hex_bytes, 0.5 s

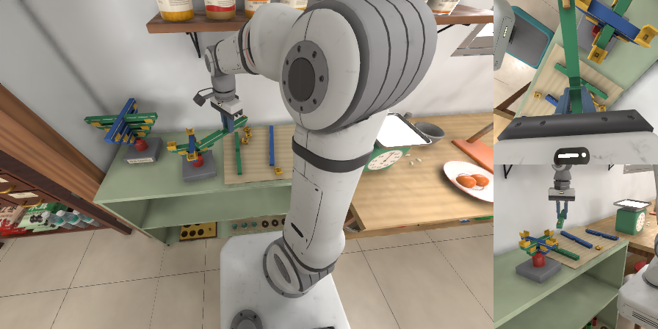R -68 393 489, 0 100 1, -70 -1 71, 19. Base. Camera 610, 0 78 62, 100 0 0

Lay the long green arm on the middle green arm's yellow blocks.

AF19CE76480380CC67FFF800800800
